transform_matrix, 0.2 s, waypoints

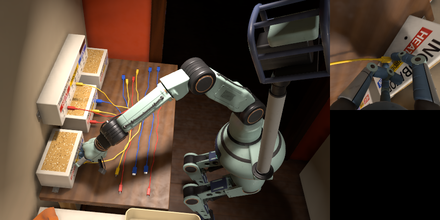R 625 267 35, 54 -2 -84, 84 -3 54, 32, tips 0 28 102, 20 12 143, -17 11 146. Base. Camera 345 939 1129, -2 -67 -74, -100 -5 7
matrix: 0.036 0.841 0.539 0.625 0.999 -0.033 -0.015 0.267 0.005 0.539 -0.842 0.035; gripper: 0.032; thumb: 0.000 0.028 0.102; index: 0.020 0.012 0.143; middle: -0.017 0.011 0.146
base: 0.000 0.000 0.000

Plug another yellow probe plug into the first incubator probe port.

matrix: 0.038 0.842 0.539 0.628 0.999 -0.035 -0.016 0.267 0.006 0.539 -0.842 0.035; gripper: 0.040; index: 0.021 0.018 0.147; middle: -0.021 0.015 0.145
